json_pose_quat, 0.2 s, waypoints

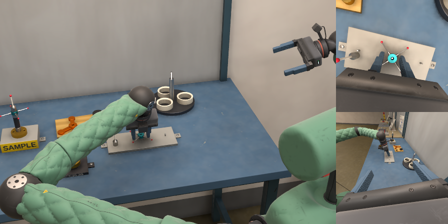R 710 -254 1141, 22 93 -28, 95 -15 26, 110. L 792 242 890, 35 -4 -94, -11 -99 0, 42. Camera -530 570 1863, 80 -26 -54, -32 -95 -1
{"right": {"position": [0.710, -0.254, 1.141], "rotation": [0.306, -0.555, -0.576, -0.517], "gripper": 0.110}, "left": {"position": [0.792, 0.242, 0.890], "rotation": [0.012, 0.982, -0.056, 0.179], "gripper": 0.042}}

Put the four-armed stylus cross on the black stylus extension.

{"right": {"position": [0.710, -0.255, 1.141]}, "left": {"position": [0.791, 0.242, 0.891], "gripper": 0.022}}
